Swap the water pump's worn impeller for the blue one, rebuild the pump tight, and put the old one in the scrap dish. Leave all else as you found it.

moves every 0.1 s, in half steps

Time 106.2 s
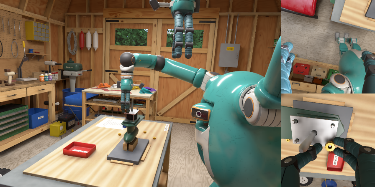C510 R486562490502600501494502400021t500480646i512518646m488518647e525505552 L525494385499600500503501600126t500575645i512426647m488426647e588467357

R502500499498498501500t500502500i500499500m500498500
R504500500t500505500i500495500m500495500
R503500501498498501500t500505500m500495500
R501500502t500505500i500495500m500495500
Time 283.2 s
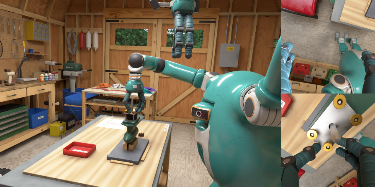C510 R495562487500600501585500553026t500478646i512521647m488521647e526509555 L525494385499600500503501600126t500575645i512426647m488426647e588466357

Rt500506500i500494500m500494500
R498500501500502500500t500506500i500494500m500494500
R500500500500502500500t500506500i500494500m500494500
R500500500500502500500t500506500i500494500m500494500
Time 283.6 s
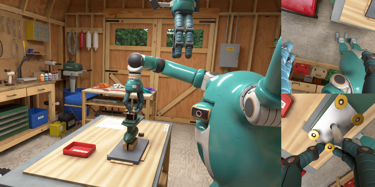C510 R494562487500600500586500551012t500485646i512515647m488515647e526509554 L525494385499600500503501600126t500575645i512426647m488426647e588466357

R499500498500502500500t500501500i500494500m500499500
R497500499500502500500t500504498i500497499m500496498
R497500499500502500500t500509496i500494497m500491496
R499500498500504500500t500515493i500490495m500487494
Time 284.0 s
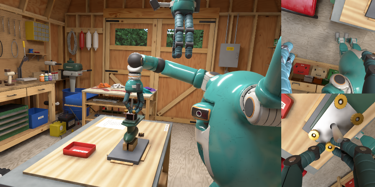C510 R494562487500600500587500550009t500487646i512512647m488515647e526509554 L525494385499600500503501600126t500575645i512426647m488426647e588466357

R499500498500510500500m500486495
R499500498498522501500i500490496m500486495
R498498501498558501500
R498498501500594500500t500514494i500490496
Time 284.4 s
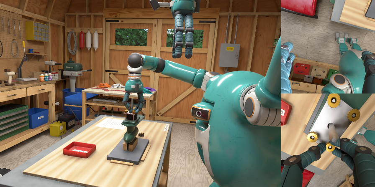C510 R494562487500600500595500530008t500488645i512511646m488514647e526508554 L525494385499600499503501600126t500575645i512426647m488426647e588466357

R498498501500612500500e506480500
R501498502498614501500
R500498500497616499500
R500500500497608499500m500485494
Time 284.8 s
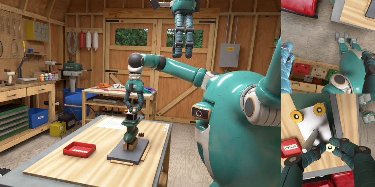C510 R494562488500600501586500449007t500489645i512509646m488516648e527505555 L526494385499600500503501600126t500575645i512426647m488426647e588466357

R497500497498568501500i500493497m500483493
R496500495500526500500
hold
hold
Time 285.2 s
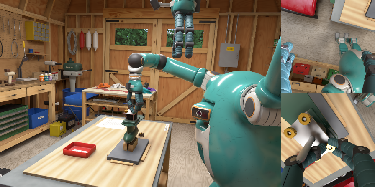C510 R495562488500600501566500425005t500489645i512508645m488515647e528504555 L526494385499600499503501600126t500575645i512426647m488426647e588466357

R499500498500500500500
hold
hold
R497500499
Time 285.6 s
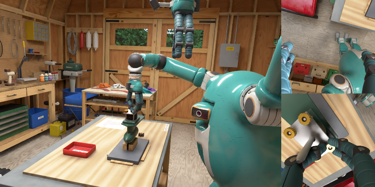C510 R495562488501600501566500425005t500489645i512508645m488515647e528504555 L525494385499600499503501600126t500575645i512426647m488426647e588466357

R500500500
Ri500496498m500482493
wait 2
Rm500484493
R497500497t500506497i500498499m500492497
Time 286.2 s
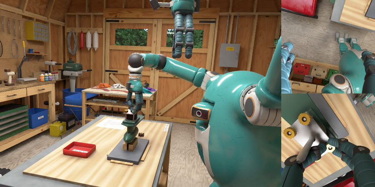C510 R495562488500600501566500425005t500489645i512508645m488515647e528504555 L525494385499600500503501600126t500575645i512426647m488426647e588466357

R496498495t500499500i500501500m500500501
R496498495499500503500t500498500i500502500m500502500
R496498495499498503500t500497500i500503500m500503500
R496490495500488500500t500497500i500504500m500504500
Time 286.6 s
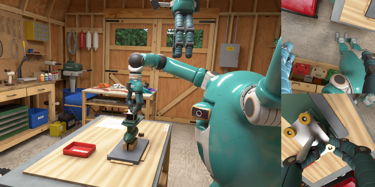C510 R495562488500600501568500426011t500486645i512510646m488518647e528504555 L526494385499600499503501600126t500575645i512426647m488426647e588466357

R496478495500476500500t500495500i500507500m500504499
R496458495501464502500t500495500i500508500
R500442500500462500500m500499499
R503416507500474500500i500503501m500498500
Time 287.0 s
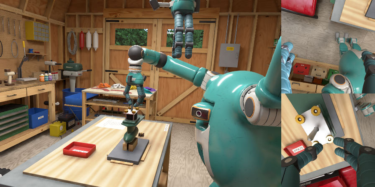C510 R494552487500600500583500445021t500481645i512518646m488520646e528501554 L525494385499600500503500600126t500575645i512426647m488426647e588466357

R501400519500490500500i500500501
R500408534500496500500
R500436551500494500500
R499474571500492500500
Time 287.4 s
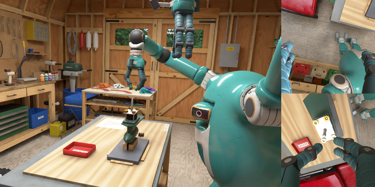C510 R494534496500600500586500449020t500481645i512518647m488518647e533494556 L525494385499600500503500600126t500575645i512426647m488426647e588466357

R498508584500492500500
R499540592502492499500
R499560592502490499500
R498574589500488500500
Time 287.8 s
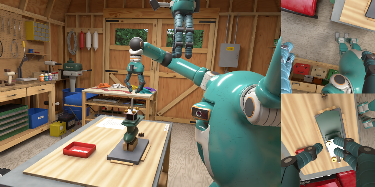C510 R493544516500600500590500456020t500481645i512518647m488518647e540500570 L525494385499600500503500600126t500575645i512426647m488426647e588466357

R498580584500486500500e541534557
R499586582500486500500e541532551
R498588578501486502500
R498592574501486502500
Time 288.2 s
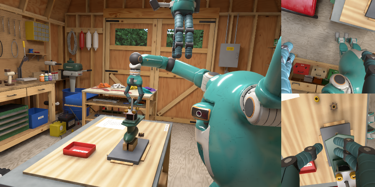C510 R493563533500600500594500466020t500481645i512518647m488518647e548507582 L525494385499600500503500600126t500575645i512426647m488426647e588466357

R498592572500488500500
R499594569500490500500
R499596569500490500500
R498596567501490502500
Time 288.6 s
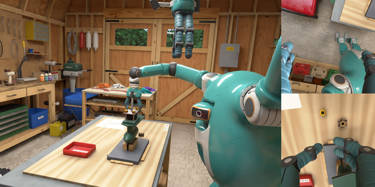C510 R492584549500600499596500473020t500481645i512518647m488518647e554515589 L525494385499600500503500600126t500575645i512426647m488426647e588466357

R498598563501492502500
R498592556501494502500
R498584550e504524505
R498566533
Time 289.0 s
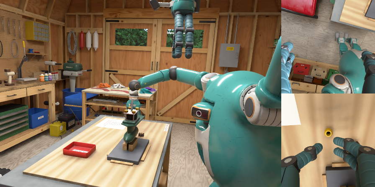C510 R492603560500600500597500477020t500481645i512518647m488518647e557522591 L525494385499600500503500600126t500575645i512426647m488426647e588466357

R498546518
R501526508502500499500
hold
hold
hold
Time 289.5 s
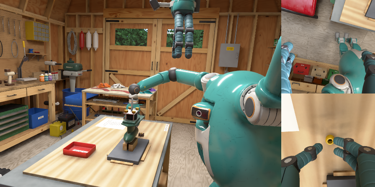C510 R492608562500600500597500477020t500481645i512518647m488518647e557524591 L525494385499600500503501600126t500575645i512426647m488426647e588466357

R500512500t500499500i500501500m500501500
R501526502
R503534501
R500528500498500501500
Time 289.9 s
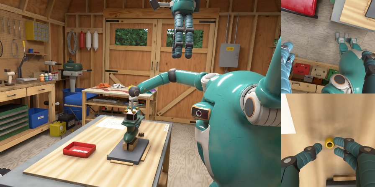C510 R492612562500600500597500477022t500480645i512519647m488519647e556526591 L525494385499600500503501600126t500575645i512426647m488426647e588466357

R500516500
hold
hold
R498500501t500504500i500495500m500496500
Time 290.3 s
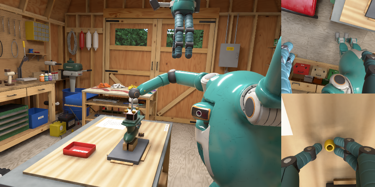C510 R492614562500600500597500477022t500480645i512519647m488519647e556527591 L525494385499600500503501600126t500575645i512426647m488426647e588466357

R498500501502500499500m500495500
R498500501t500504500i500494500m500495500
R498500501500502500500i500494500m500495500
R500500500i500497499m500498499
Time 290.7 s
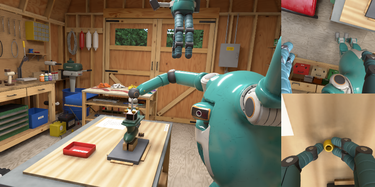C510 R492614562500600500597500476015t500482646i512514647m488515647e555527591 L525494385499600500503500600126t500575645i512426647m488426647e588466357

Rt500509496i500494497m500494497
R500500500t500515493i500490495m500490495
Rt500517492i500489495m500489495
Rt500515494m500488496
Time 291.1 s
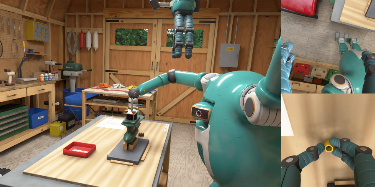C510 R492614562500600500597500476010t500486644i512511645m488514646e555527591 L525494385499600500503501600126t500575645i512426647m488426647e588466357

R500498500i500492497
R500484500m500487495
R500466496
R499442487
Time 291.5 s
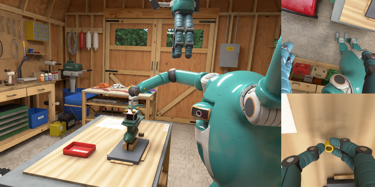C510 R492609562500600500597500476010t500486644i512511645m488514646e556526591 L525494385499600500503501600126t500575645i512426647m488426647e588466357

R501424476
R500410461
R499404447
R497402437
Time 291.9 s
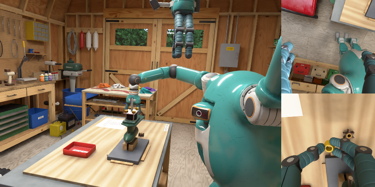C510 R492589552500600500597500476010t500486644i512511645m488514646e556519590 L525494385499600500503501600126t500575645i512426647m488426647e588466357

R499406432e477462479
R500410427
R498412423
R498416422
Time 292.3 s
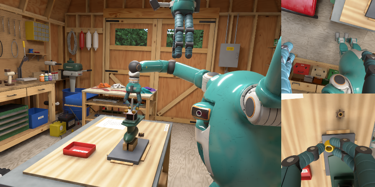C510 R492570536500600500597500476010t500486644i512511645m488514646e551512585 L525494385499600499503501600126t500575645i512426647m488426647e588466357

R497416420
R496418418
R497422415
R498426411
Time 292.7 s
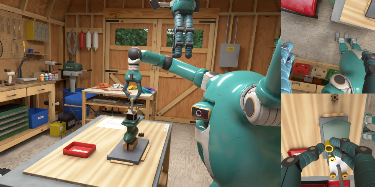C510 R491552518500600500597500476010t500486644i512511645m488514646e542505575 L525494385499600499503501600126t500575645i512426647m488426647e588466357

R497430409
R495442410
R497458415e467470436
R498488439
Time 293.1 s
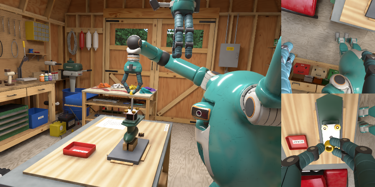C510 R491541499500600501597500476010t500486644i512511645m488514646e533499561 L525494385499600499503501600126t500575645i512426647m488426647e588466357

R500512466
R499516487
R499506496
hold
hold
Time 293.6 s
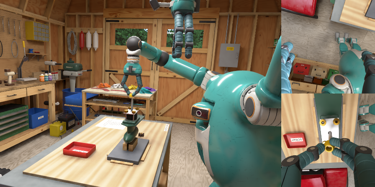C510 R491543496500600500597500476010t500486644i512511645m488514646e531499558 L525494385499600499503501600126t500575645i512426647m488426647e588466357

R506506500501498508500t500516493i500491497m500484493
R510512503504498516500t500522489i500486495m500479491
R508516503503500514500t500523488i500485494m500479490
R504520500m500478490
